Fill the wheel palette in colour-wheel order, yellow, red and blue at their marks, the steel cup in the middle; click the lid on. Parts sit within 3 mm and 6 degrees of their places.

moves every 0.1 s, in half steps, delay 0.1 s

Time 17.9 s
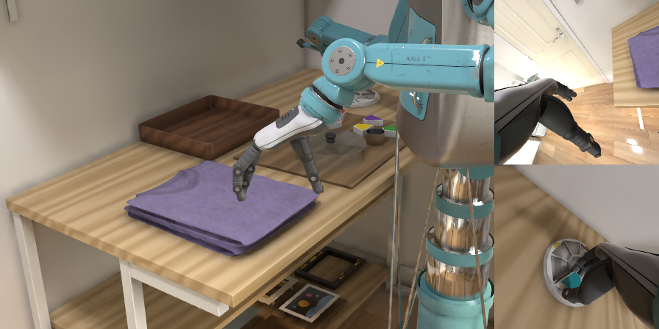C524 R564666759492600495580509559036t515519624i521570625m504570625e594617690 L509616489500600500600500503096t515512623i521394624m504394625e597561454

R505504503502500499500
R500506500503500495500
R497508497507500489500
R495508497507500487500
R497506497506500493500
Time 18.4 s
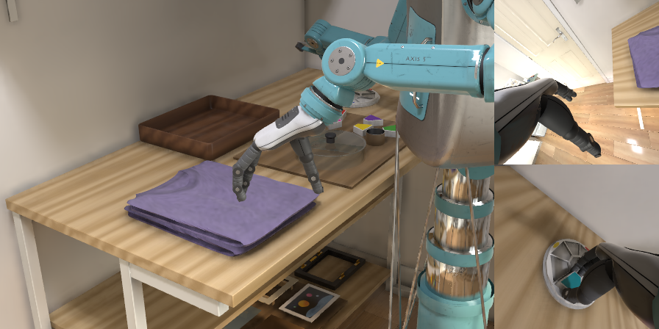C524 R564667760498600499581503559036t515519624i521570625m504570625e594617690 L509616489500600500600500503096t515512623i521394624m504394625e597561454

hold
R500504500500500500500
hold
Rt501513498i500492499m500496500
Rt500504500i500497500m500499500
R500502500t500499500i500501500m500501500
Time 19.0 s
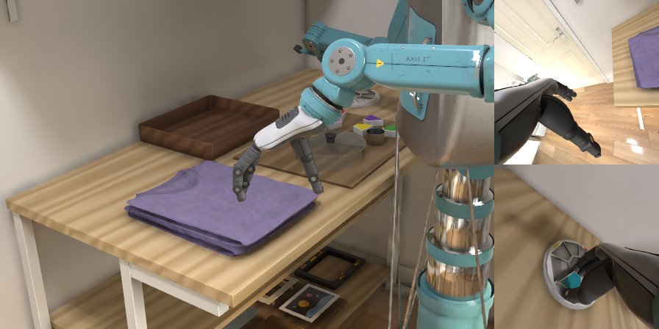C524 R564667760500600501581500559036t515519624i521570626m504570625e593617690 L509616489500600500600500503096t515512623i521394624m504394625e597561454

Rt500499500i500502500
R500500498t500499500i500502500m500502500
R499498498t500498500i500503500m500503500
R500492500t500495500i500508500m500507500
R500468500t500490500i500512500m500512500
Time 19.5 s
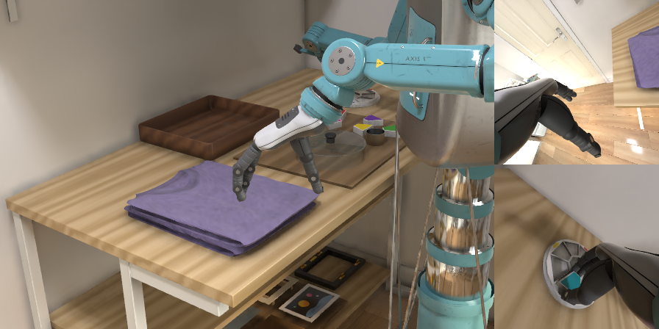C524 R564667759500600500581500559042t515516625i521573626m503573625e593617690 L509616489500600500600500503096t515512623i521394624m504394625e597561454

R499444498500494500500i500512500m500512500
R495436478498470500500t500495500e544502499
R492440457498444500500m501504500e573508488
R491460446500430500500e586510476
R490478442500424500500e589504473
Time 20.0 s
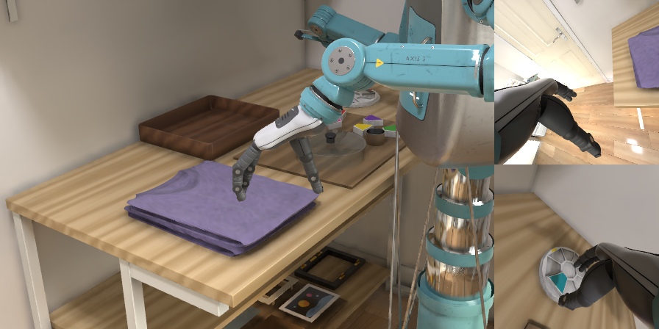C524 R563653753500600500561500579064t515507625i521586626m504586625e602617689 L509616489500600500600500503096t515512623i521394624m504394625e597561454

R488490441498422500500e589496473
R490496442498422500500e588488477
R490500442498422500500e587480481
R488502441500422502500e584472486
R488502441500422502500e581462491
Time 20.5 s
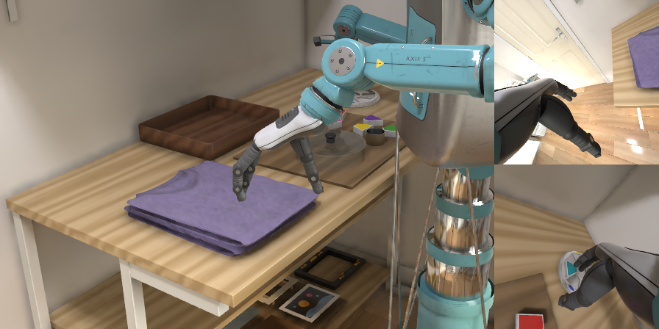C524 R560650738501600500493500600065t515507625i521586626m504587626e626616683 L509616489500600500600500503096t515512623i521394624m504394625e597561454

R490502442498422500500
R490500442498422500500
R488500441498422501500
R488502441498422501500
R488502441498422501500
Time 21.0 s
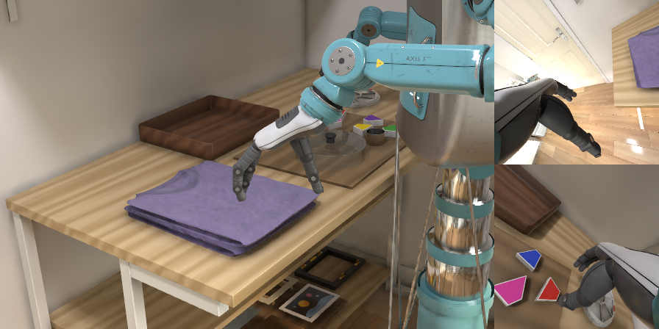C524 R558650722501600500429500570065t515507625i521586626m504587626e644603685 L509616489500600500600500503096t515512623i521394624m504394625e597561454

R490504442498422501500e521450530
R489506444498422501500e507480512
R489508446500422502500e497500505
R488512448500426502500e488492522
R491526463498448501500
